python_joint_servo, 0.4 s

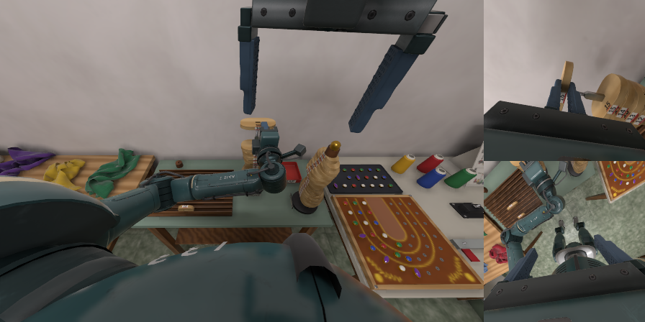R joints 134 13 -85 97 -45 98 -91, 288 15 1340, 0 0 -100, 0 -100 0, 110. L joints 43 18 -68 106 -43 -92 -13, 557 98 1122, 94 33 0, 0 0 -100, 13. Torso joints 503. Base. Head 18 46. Camera 106 25 1432, 66 22 -72, 32 -95 0
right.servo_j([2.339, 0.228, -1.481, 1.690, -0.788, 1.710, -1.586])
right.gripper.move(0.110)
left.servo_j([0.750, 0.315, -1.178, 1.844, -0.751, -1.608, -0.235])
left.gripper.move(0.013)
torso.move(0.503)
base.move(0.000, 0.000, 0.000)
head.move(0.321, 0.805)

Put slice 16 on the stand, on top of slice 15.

left.servo_j([0.713, 0.315, -1.200, 1.791, -0.790, -1.579, -0.173])
left.gripper.move(0.009)
